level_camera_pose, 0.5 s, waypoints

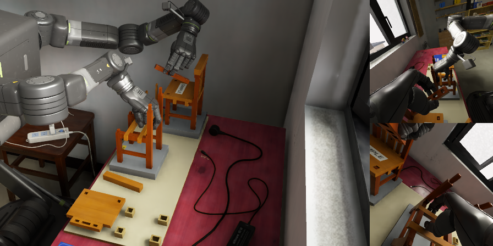R -86 696 992, 3 100 -3, 96 -4 -26, 20, tips 15 30 125, 23 64 125, 7 64 126, -9 40 65, -21 39 59. L -26 574 1136, -43 89 -15, -12 11 99, 13, tips 14 -26 125, 24 -53 124, 5 -53 124, -10 -42 57, -20 -35 60. Base. Camera 841, 3 57 82, 100 -5 0
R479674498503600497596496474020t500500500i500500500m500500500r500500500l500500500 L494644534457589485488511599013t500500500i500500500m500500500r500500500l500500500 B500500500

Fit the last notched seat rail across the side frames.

R469666500503600497596496474020i500501500m499500499 L493643534457589485488511599000t502483496i498508497m501509496l501500500
